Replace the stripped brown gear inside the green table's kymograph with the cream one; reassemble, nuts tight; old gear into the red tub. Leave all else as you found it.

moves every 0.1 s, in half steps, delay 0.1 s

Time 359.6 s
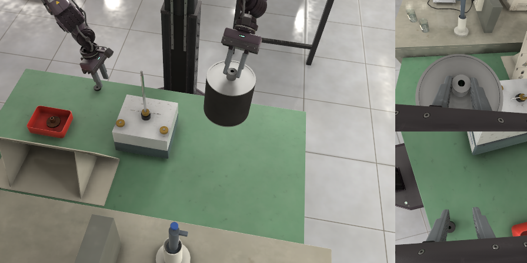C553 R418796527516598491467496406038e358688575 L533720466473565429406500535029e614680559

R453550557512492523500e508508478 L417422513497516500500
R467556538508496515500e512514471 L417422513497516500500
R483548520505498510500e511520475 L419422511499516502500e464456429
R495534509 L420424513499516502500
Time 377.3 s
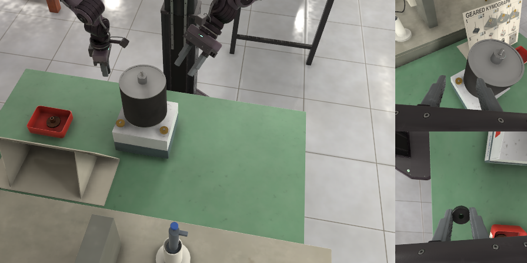C553 R427778523500600500500500400027e366682557 L501729477447566448430501572050e607678538

R547416464500478500500e547410448 L601500500
R547416461500478500500e552408458 L600500507
R548418463500480500500e549422468 L596500515
R547416464500480500500e552424477 L585498521
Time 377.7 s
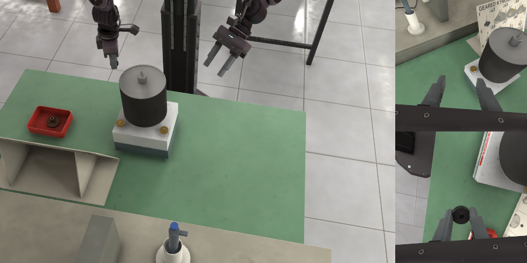C553 R439757513500600500518500402027e378661545 L527729478447566448430501572050e616681569

R544418464501478498500e548434484 L570500523
R545420460501478498500e553436488 L548500521
R545422457500478500500e560436489 L529498515
R547430446500478500500e563450486 L513498509
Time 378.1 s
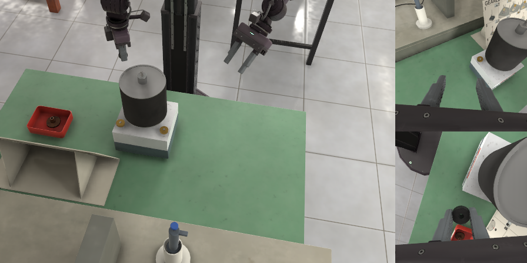C553 R450738504500600500534500406027e390646542 L539729482447566448430501572050e615683583

R549440437498478499500e570464481 L503500503
R549450429498478499500e581460483
R544460422500480500500e588468481
R539476428500482500500e581490477
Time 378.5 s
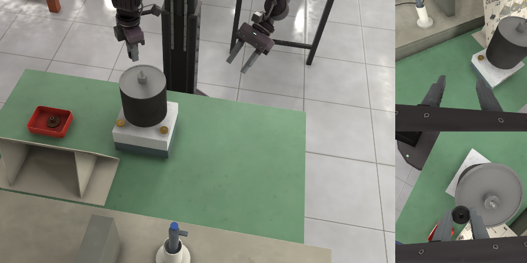C553 R459728490500600501548501412027e402639539 L540729482447566448430501572050e615683583

R533492441498484499500
R517508465497490500500
R504520490
R496516502498500499500
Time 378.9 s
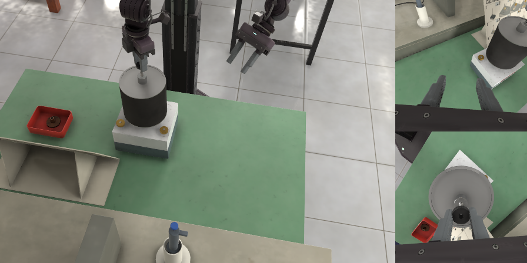C553 R465728478500600500556501417027e416639534 L540729482447566448430501572050e615683583

R496504505
hold
hold
hold
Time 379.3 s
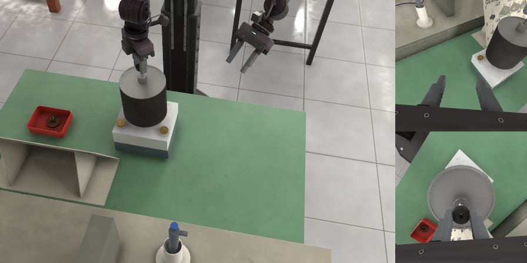C553 R465729478500600500556500417027e416639534 L540729482447566448430501572050e615683583

hold
L495498503
R495500503
hold
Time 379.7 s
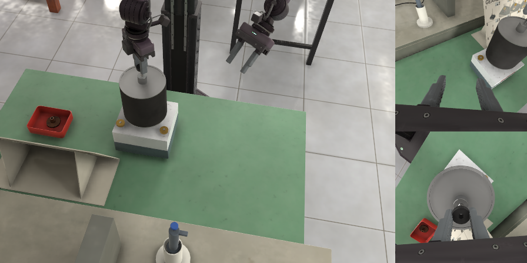C553 R465729478500600500556500417027e416639534 L539729482447566448430501572050e615683583

hold
hold
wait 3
R497502503
R499506504
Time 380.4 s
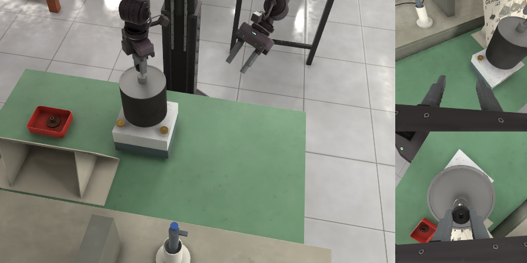C553 R465729478500600500556500417027e416639534 L539729482447566448430501572050e615683583

R499510504
R499510504
R497512503
R497512503
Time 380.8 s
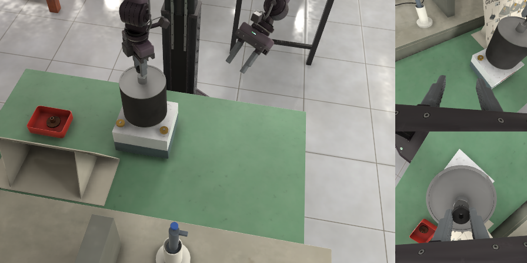C553 R465731479500600500556500417027e415640533 L539729482447566448430501572050e615683583

R497510503
R497508503
hold
hold
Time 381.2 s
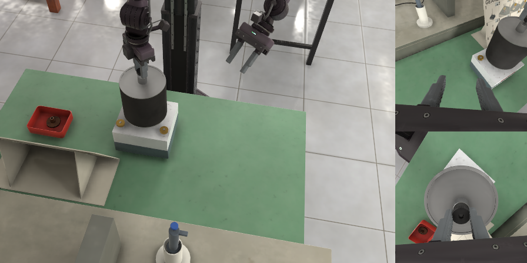C553 R465734479500600500556500417027e415641532 L539729482447566448430501572050e615683583

hold
R496500502500546500500
R496500502500592500500
R496500502500606500500
